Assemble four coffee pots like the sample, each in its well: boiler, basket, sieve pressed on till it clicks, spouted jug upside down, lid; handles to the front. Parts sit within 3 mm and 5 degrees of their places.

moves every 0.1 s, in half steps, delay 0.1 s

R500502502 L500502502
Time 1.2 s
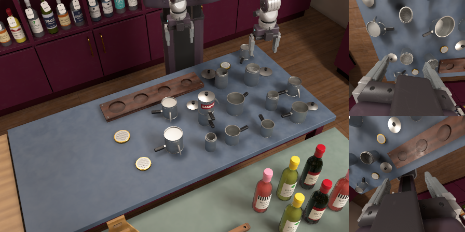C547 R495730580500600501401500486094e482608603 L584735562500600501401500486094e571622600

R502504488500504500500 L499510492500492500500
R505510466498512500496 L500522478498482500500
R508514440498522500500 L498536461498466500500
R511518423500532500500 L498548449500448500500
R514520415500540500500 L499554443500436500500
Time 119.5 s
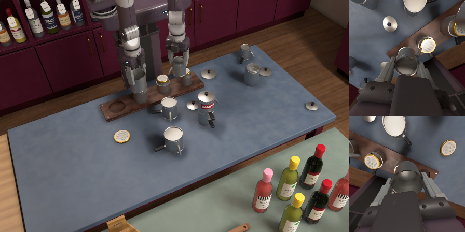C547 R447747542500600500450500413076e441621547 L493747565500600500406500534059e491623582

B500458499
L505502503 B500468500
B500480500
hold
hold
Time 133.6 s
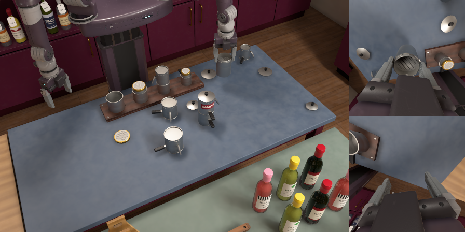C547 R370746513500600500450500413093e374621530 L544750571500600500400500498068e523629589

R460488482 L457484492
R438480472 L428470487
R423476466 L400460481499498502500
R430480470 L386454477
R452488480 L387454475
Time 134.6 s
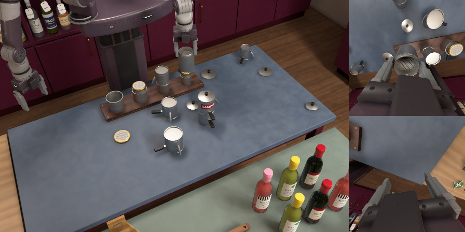C547 R349739503500600500450500413093e364621533 L498731560501600500400501495068e490611587

L383490462499498502500
L382500459
L383506457498498504500
L385514456500498504500
L386522455
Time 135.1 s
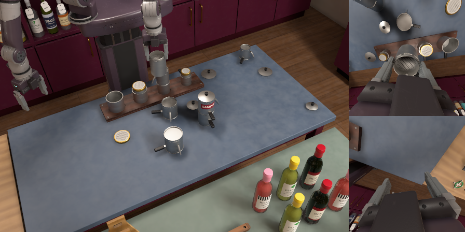C547 R349739503500600500450500413093e364621533 L467729550502600500400502493068e472611584

L390530452
L393538451498498504500
R502500501 L393542451
L397542451499498502500
L407538454
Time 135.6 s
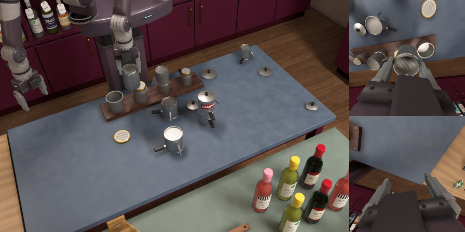C547 R349739503500600500450500413093e364621533 L439737538501600500400501492068e455623575

L423534462
L444528472
L467520481
L485510490
hold
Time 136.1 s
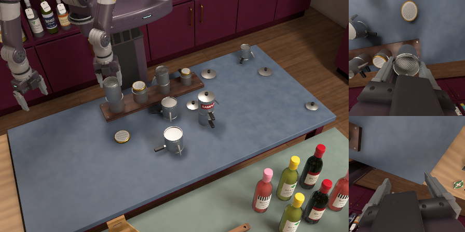C547 R349739503500600500450500413093e364621533 L420745529501600500400501491068e444636569

hold
hold
L502502501
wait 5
R504500502 L504500502
hold
L503502504
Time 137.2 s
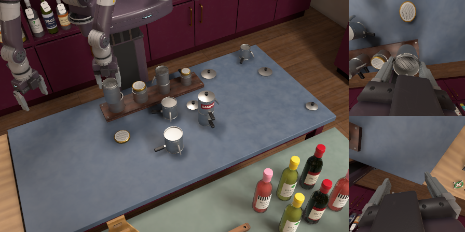C547 R349739503500600500450500413093e364621533 L420745529500600500400500491068e444636569

hold
hold
hold
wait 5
L500504518
L497510534
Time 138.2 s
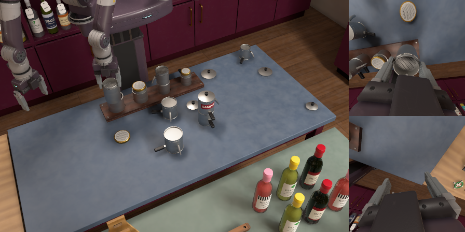C547 R349739503500600500450500413093e364621533 L420745529500600500400500491068e444636569

R503500504 L497512538
L497510532
L499512520
L501512507
L502516501
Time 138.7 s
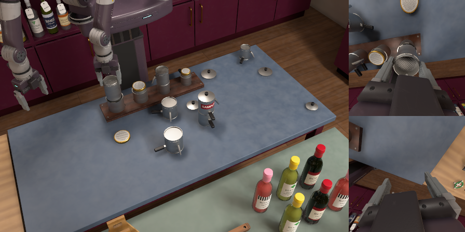C547 R349739503500600500450500413093e364621533 L419748537500600500400500491068e442635572

L502516501
L501514503
L501508503
hold
L502502501
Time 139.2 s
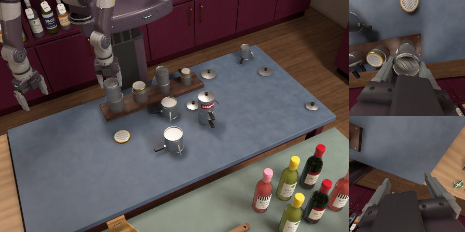C547 R349739503500600500450500413093e364621533 L419751537500600500400500491068e441638571

hold
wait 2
L501514503
L501530503
L501542503
L501544503
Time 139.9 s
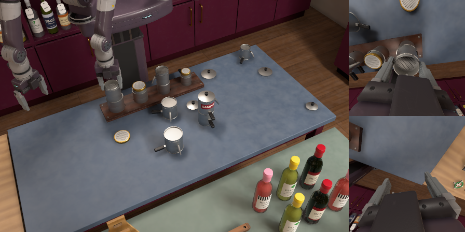C547 R349739503500600500450500413093e364621533 L419755536500600500400500491068e441640570

L501546503
L501546503
L504540502
L502530501499500502518
L502516501
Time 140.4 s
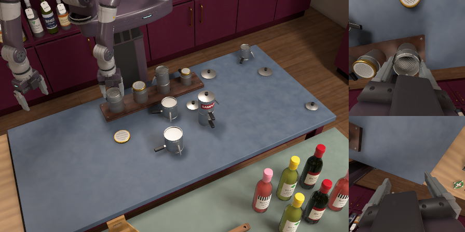C547 R349739503500600500450500413093e364621533 L419766537500600500400500491068e439650567

L501506503
hold
L501498503
L502486501
R504502502 L502470501
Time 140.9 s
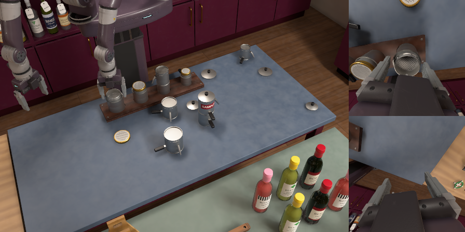C547 R349739503500600500450500413093e364621533 L419767537500600500400500491086e439651567

R520510501500502500500 L508458502
R539520497 L521456504500500500492
R563532495500502500500 L547470503
R581542494500504500500 L572488503500500500484
R596548492499506502500 L599500502
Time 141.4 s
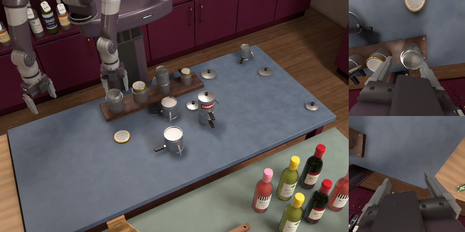C547 R359744502500600500449500414093e368623530 L426758537499600500400499491065e443642568

R604552489498506499500 L613502502501500498490
R606554488498506499500 L607502504
R606556490498508499500 L589502504499500497496
R605556492498508499500 L565504503
R605556492499508497500 L546504503500500500496
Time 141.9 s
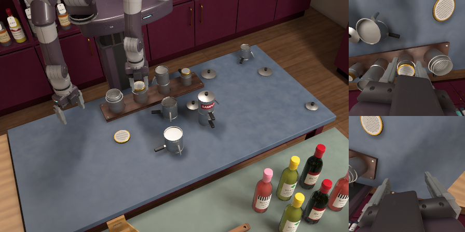C547 R385758499499600500443500418093e385633520 L451758537500600500400500491048e459638565

R606554490499506497500 L541504503
R607554491499506497500 L550504503
R607554491498506499500 L572508503
R606554490498506499500 L594512504
R597550490499506497500 L610514503
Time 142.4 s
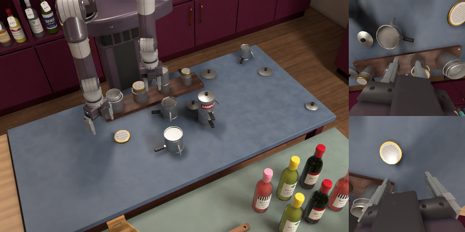C547 R413773496499600500438500421093e407647515 L466759537499600500400499491044e468637564

R584544493499506497500 L619518503
R565534494 L623520505499500497500
R547524496 L618522505
R525512499 L602520506
L582518505
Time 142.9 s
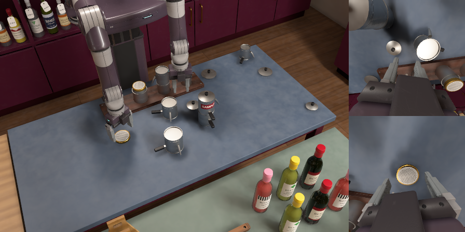C547 R430782494499600500436500423093e421659516 L494763537499600500400499491044e490641562

L556514503
L533516501
L517532502
L508546502
L502552501
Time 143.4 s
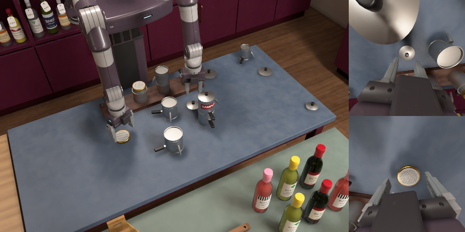C547 R431782494500600500436500423093e422660517 L507769537499600500400499491044e500647563

L499548502
L499528502
L499510502
hold
hold
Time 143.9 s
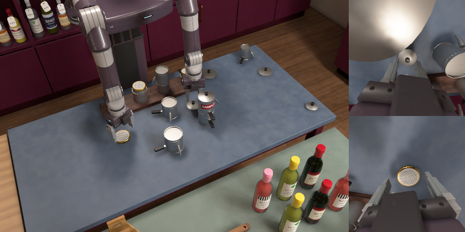C547 R431782494500600500436500423093e422660516 L508778537500600500400500491044e501655561

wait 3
R497502501 L499500502
L497500501
R497500501
hold
hold
